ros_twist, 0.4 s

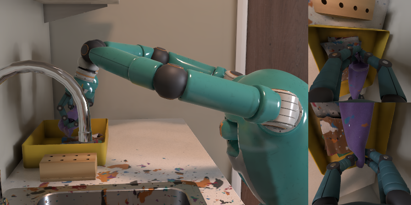R 696 -125 128, 34 2 -94, 94 3 34, 0, tips 0 -8 144, 12 8 145, -12 8 145. L 691 89 131, 35 1 -94, 94 5 35, 0, tips 0 7 144, 12 -5 145, -12 -8 146. Base. Camera 501 1267 412, -6 -98 -18, -100 7 -1

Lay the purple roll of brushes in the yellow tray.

right_twist: {linear: {x: 0.046, y: -0.001, z: -0.053}, angular: {x: -0.01, y: -0.06, z: 0.01}}
right_gripper: {position: 0.000}
right_thumb: {thumb_x: 0.000, thumb_y: 0.000, thumb_z: 0.000}
right_index: {index_x: 0.000, index_y: 0.000, index_z: 0.000}
right_middle: {middle_x: 0.000, middle_y: 0.000, middle_z: 0.000}
left_twist: {linear: {x: 0.046, y: -0.002, z: -0.051}, angular: {x: 0.00, y: -0.07, z: 0.00}}
left_gripper: {position: 0.000}
left_thumb: {thumb_x: 0.000, thumb_y: 0.000, thumb_z: 0.000}
left_index: {index_x: 0.000, index_y: 0.000, index_z: 0.000}
left_middle: {middle_x: 0.000, middle_y: 0.000, middle_z: 0.000}
cmd_vel: {linear: {x: 0.000, y: 0.000}, angular: {z: 0.000}}
